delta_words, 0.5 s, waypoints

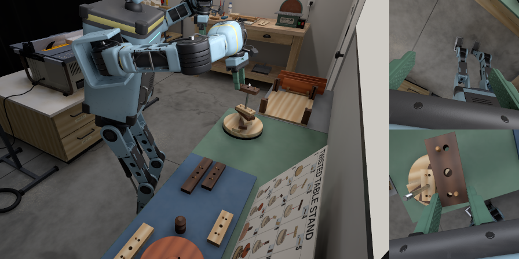R 202 426 953, 21 97 -15, -58 0 -82, 38. L 50 336 1300, 1 100 0, -13 0 -99, 110. Base. Camera 687, 2 57 82, 100 -3 0

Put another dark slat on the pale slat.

R right 24 up 4 away 77 tipnear 1 ccw 3 tipleft 3 close 9 L near 1 B500500500
